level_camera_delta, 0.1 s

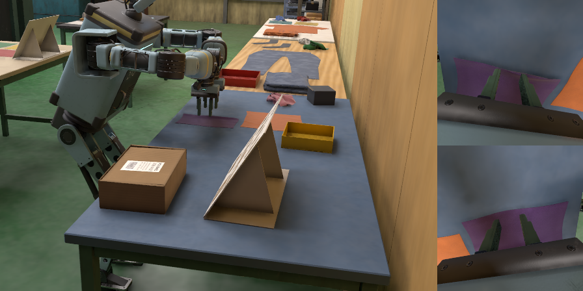R -37 603 2054, 0 100 -1, -98 0 17, 36. L -14 603 2179, 0 100 0, 98 0 -18, 36. Base. Camera 662, 1 34 94, 100 -3 0

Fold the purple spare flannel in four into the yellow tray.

R500502500500501500500 L500501499500500500500 B500500500
